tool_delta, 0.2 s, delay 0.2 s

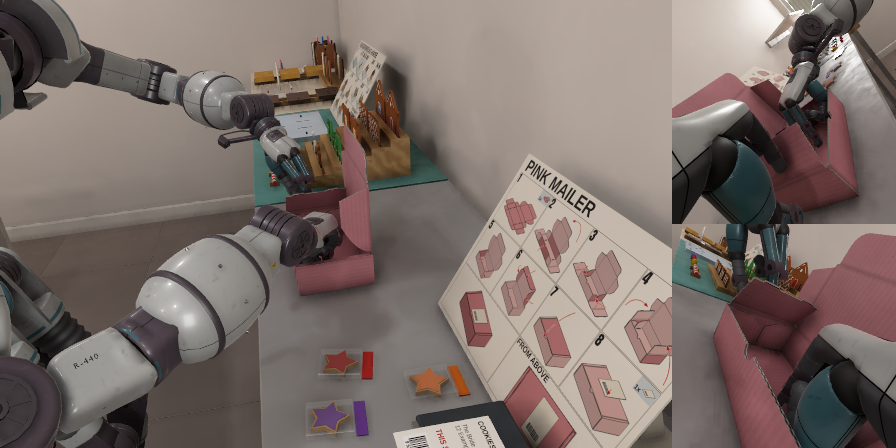R -74 555 934, 9 93 34, 43 -35 83, 0, tips 29 55 100, 23 75 157, 8 54 93. L -119 477 1110, 36 91 -23, -43 38 82, 25, tips 21 -26 153, 22 -89 155, 9 -54 93. Base. Camera 571, -4 45 89, 100 9 0

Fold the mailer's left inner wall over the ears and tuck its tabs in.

R498494517503500500500t501499500i501488497m500500500 L512464518500500500501t500500500i499498500m500500500 B500500500
